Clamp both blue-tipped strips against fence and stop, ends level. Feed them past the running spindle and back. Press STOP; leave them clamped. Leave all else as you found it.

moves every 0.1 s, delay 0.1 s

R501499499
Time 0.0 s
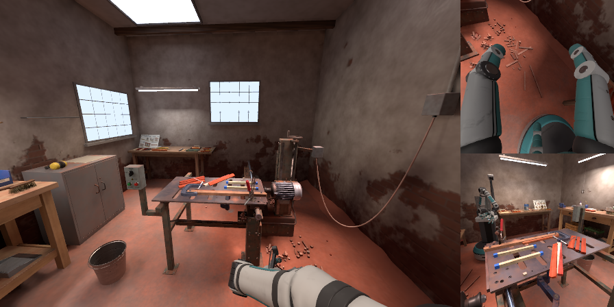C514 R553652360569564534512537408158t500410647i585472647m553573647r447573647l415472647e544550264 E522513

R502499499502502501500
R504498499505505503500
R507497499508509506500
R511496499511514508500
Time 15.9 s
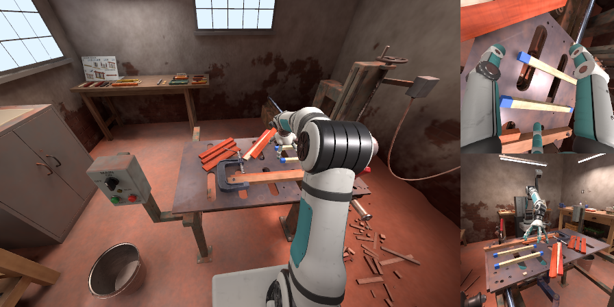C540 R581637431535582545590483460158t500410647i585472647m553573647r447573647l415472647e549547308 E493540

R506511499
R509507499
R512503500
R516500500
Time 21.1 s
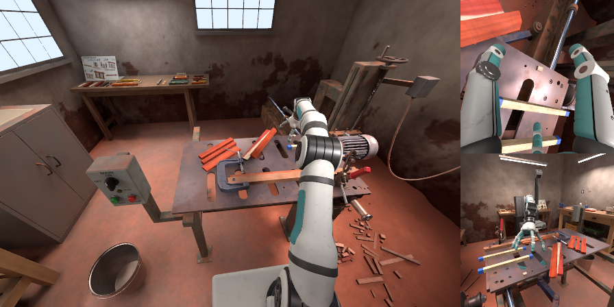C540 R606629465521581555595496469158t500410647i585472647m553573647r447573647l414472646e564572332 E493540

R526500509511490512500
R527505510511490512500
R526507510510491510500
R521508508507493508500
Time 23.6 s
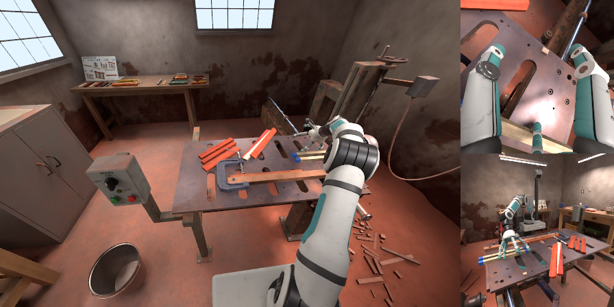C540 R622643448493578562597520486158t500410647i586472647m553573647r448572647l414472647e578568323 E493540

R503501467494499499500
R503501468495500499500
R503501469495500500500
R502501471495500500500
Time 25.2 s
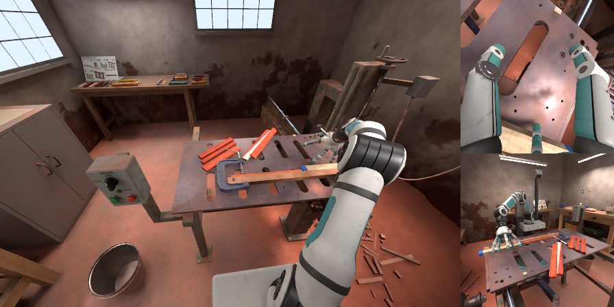C540 R632643429494585552596520479158t500410647i586472647m553573647r445574646l413472646e579562315 E493540

R545492504508513509500
R545493504508513510500
R546493503507514510500
R545494502507514509500
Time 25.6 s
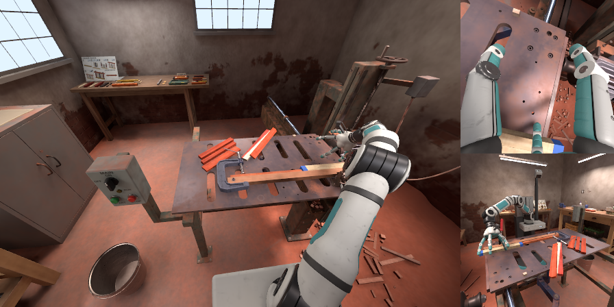C540 R651640432493578562586537464158t500410647i586472647m553573647r447573647l414472646e589571317 E493540

R542494500508513509500
R539495497508513509500
R538498493508512509500
R536501489508510509500
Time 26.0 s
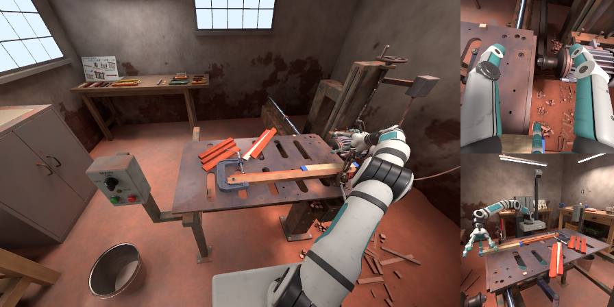C540 R670638432495570571571552453158t500410647i586472647m553573647r447573647l414472646e599581318 E493540

R528503485506506507500
R517505483503502504500
R506504484500498502500
R500503485497496500500
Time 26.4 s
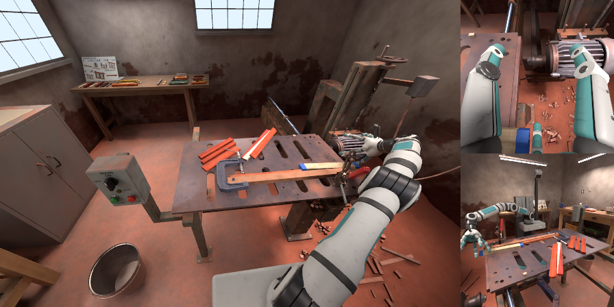C540 R680640426494565576562562452158t500410647i586472647m553573647r447573647l414472646e605587315 E493540

R498501491
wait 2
R499499499
R499499500
R502496507502502500500
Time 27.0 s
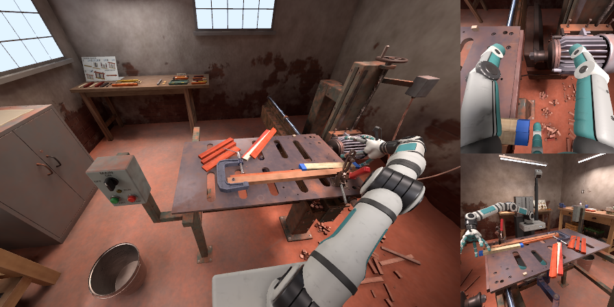C540 R680642423492567574564560452158t500410647i586472647m553573647r447573647l414472646e606587314 E493540

R503493514503503500500
R499492519502503499500
R491491522501501497500
R476492521497497494500
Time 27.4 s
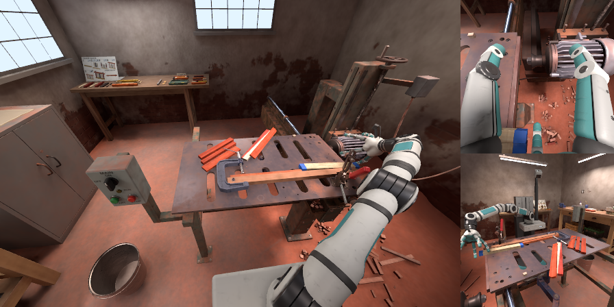C540 R681640429494565576563561452158t500410647i586472647m553573647r447573647l414472646e606591316 E493540

R463493517493492491500
R456496510492489490500
R456500504493488490500
R455503500493487490500
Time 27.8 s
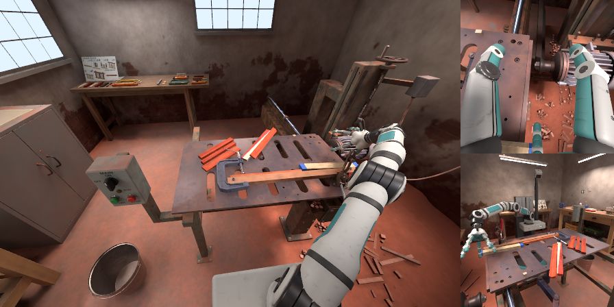C540 R667638436495571570574550454158t500410647i586472647m553573647r447573647l414472646e599585320 E493540

R451505497493486490500
R449506495492486491500
R450506494492486491500
R452506494493487490500
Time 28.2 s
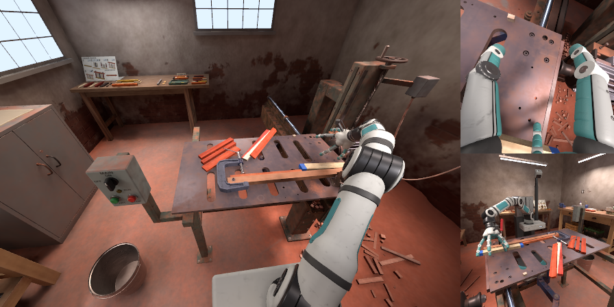C540 R644641435493580559589531468158t500410647i586472647m553573647r447573647l414472646e586570319 E493540

R454506493493487491500
R463505491494489493500
R474504489496493495500
R485503485498496498500
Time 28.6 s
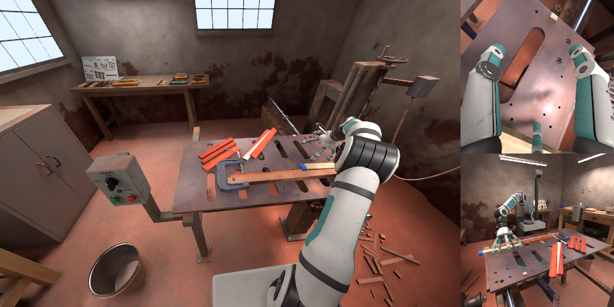C540 R627644432494586551597517482158t500410647i586472647m553573647r447573647l414472646e577562317 E493540

R493501482
R499500483500500500500
R501499485
R501499487
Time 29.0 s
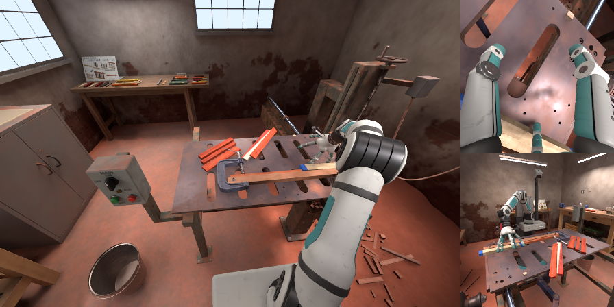C540 R624645426494586550597516484158t500410647i586472647m553573647r447573647l415472647e576557313 E493540

R501498491
R503499500
R506497510r494502498l493501498
R514495517500503502500l494501498
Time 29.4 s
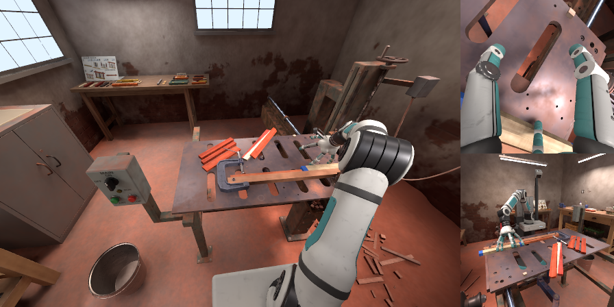C540 R626645425494586550597516484158t500410647i586472647m553573647r449572647l417472647e576558313 E493540

R524494519503506504500r499501499l498500499
R537493514505510507500l501500500
R546492510507513509500r501500500
R551491507508514510500
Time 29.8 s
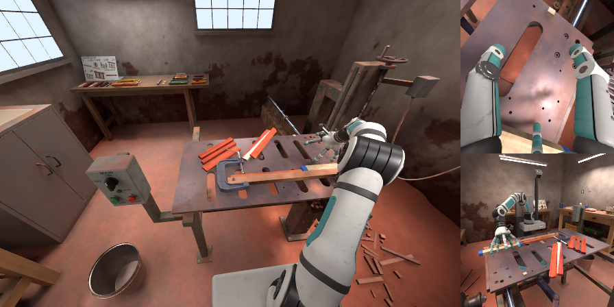C540 R635643431493584553595522476158t500410647i586472647m553573647r447573646l414473646e582565317 E493540

R552492506508514510500
R552492506508514510500
R551494505508515510500
R548495501509514510500
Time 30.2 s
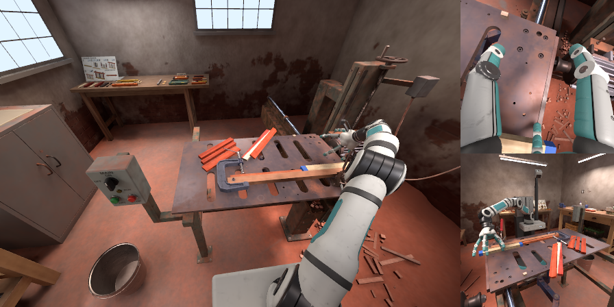C540 R660639435493576565581542459158t500410647i586472647m553573647r447573646l414472646e597583320 E493540

R543496496509513509500
R537499489509512509500
R530502484508510509500
R518503481505505506500
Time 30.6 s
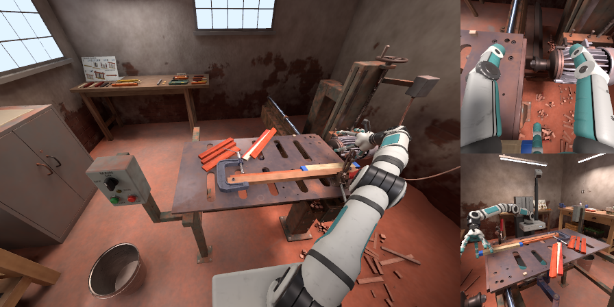C540 R678639433496567574565558451158t500410647i586472647m553573647r447573646l414472646e605592318 E493540

R506504480501499502500
R497503481498496500500
R495504482497496500500
R495501489
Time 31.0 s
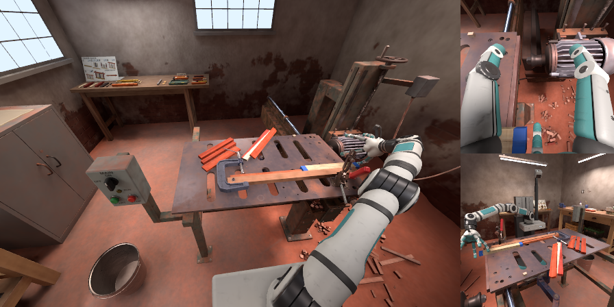C540 R681641425493566575563561452158t500410647i586472647m553573647r447573646l414472646e606588314 E493540

R497500496499499500500
hold
hold
R495498498
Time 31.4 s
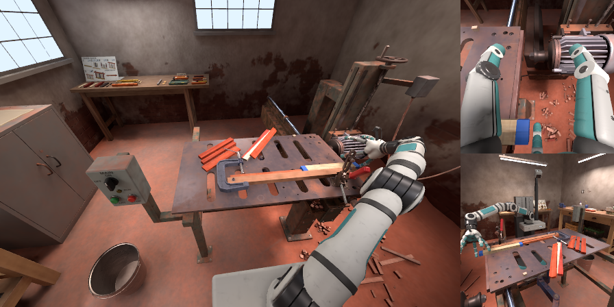C540 R680642423491567574564561453158t500410647i586472647m553573647r447573646l414472646e606587314 E493540

R491498498
R490498498
R490499497
R490498498
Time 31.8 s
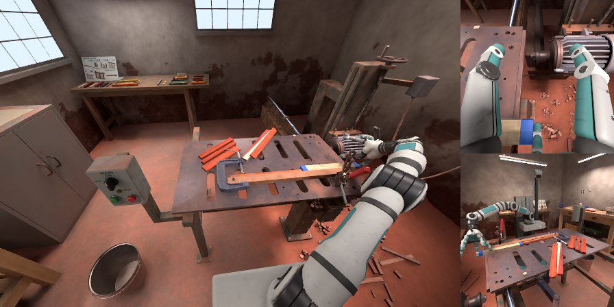C540 R677641423492567574564560453158t500410647i586472647m553573647r447573646l414472646e604584313 E493540

R492499498
R501498499
R509497500r497498500
R512490500r497498500
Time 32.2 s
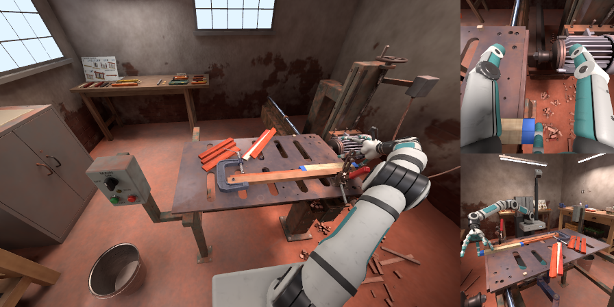C540 R676641423491567574564560453158t500410647i586472647m553573647r448573646l414472646e604583313 E493540

R511480500r499499500
R506470500
R502466499r501501500
R500467498
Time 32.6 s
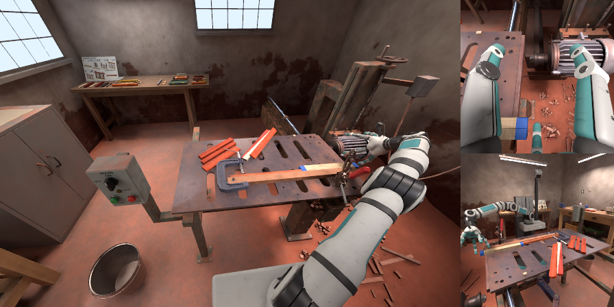C540 R680634423491567574564560453158t500410647i586472647m553573647r447572647l414472646e606586313 E493540

R499473498
R499485499
R499494499
hold
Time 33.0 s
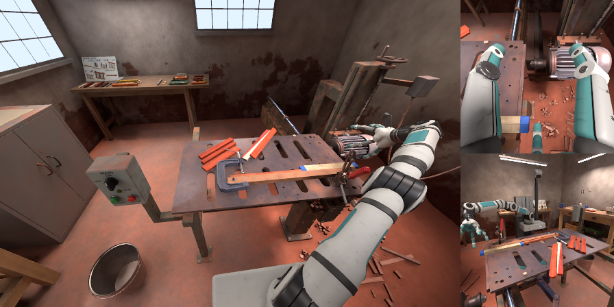C540 R680623423492567574564560452158t500410647i586472647m553573647r447573646l414472646e606586313 E493540

hold
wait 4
Rt500502500i496501501m508510493r492511493l486495493
Rt500522507i484505505m509512493r491512492l485495492
Rt500527508i484505505m509513492r491512492l485495492
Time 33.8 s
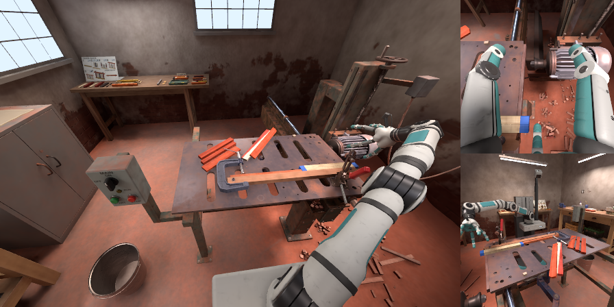C540 R680623423492567574564560453158t500415648i581473648m558580643r442580642l405469642e606586313 E493540

Rt500527506i484506504m508511491r492511491l489496492
Rt500528502i483506502r493510491l490497492
Rt500528500i484505502m505506494r494508492l492497493
Rt500528498i486504501m505506493r496505494l493498493
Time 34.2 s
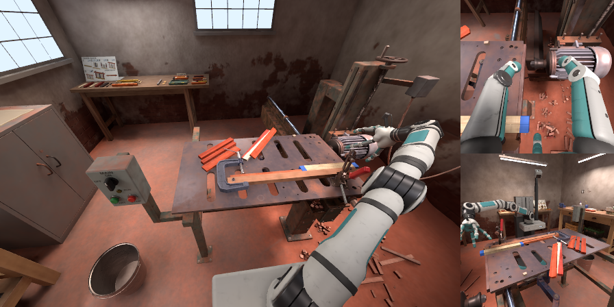C540 R680623423492567574564560453158t500447655i563480652m565589635r434591634l394466634e606586313 E493540

Rt500527496i489503502l496499496
Rt500527493i489504501
Rt500526492i489504501l498499499
Rt500519492i488504500
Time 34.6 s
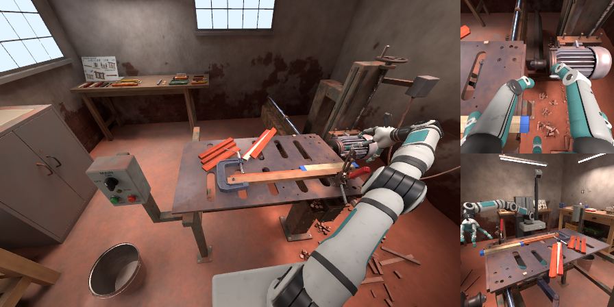C540 R680623423492567574564560453147t500486648i547485654m568593630r433593631l389464630e606586313 E493540

Ri488504499
R498497498t500503498i488504499r498502498
R498489496i488504499
R498478493t500498502i489503499
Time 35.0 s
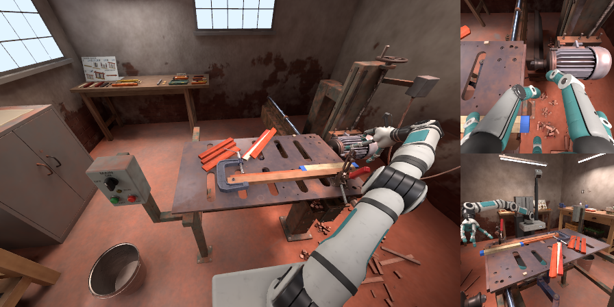C540 R680623423491567574564560453141t500496643i535489653m568593630r432593630l388463629e606586313 E493540

R498466488t500498502i489504498
R497458484t500498502i488504497
R492455478t500498502i488504497
R487456473i489503497
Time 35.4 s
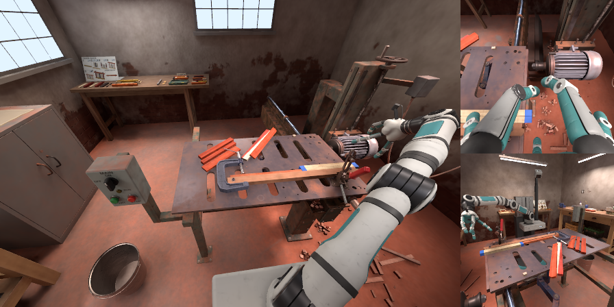C540 R679608418492567574564560452143t500493646i522493651m568593630r431594630l388463629e604581310 E493540

R482463469498503500500i489503497
R478473468496506500500i491503497
R474481466495508500500
R470487462495509501500
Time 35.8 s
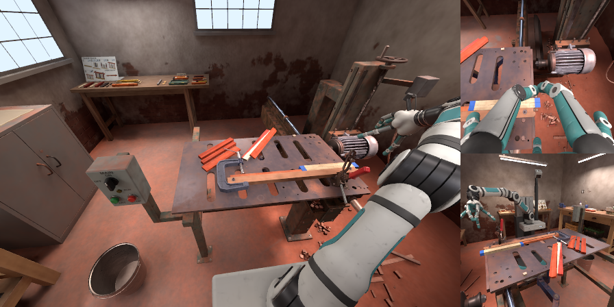C540 R671595405496569572561559447144t500492647i513496649m568593630r431594630l388463629e594562301 E493540

R466492459494510501500i495501498
R464495458494509500500
R463496458494509500500
R463497458494509501500
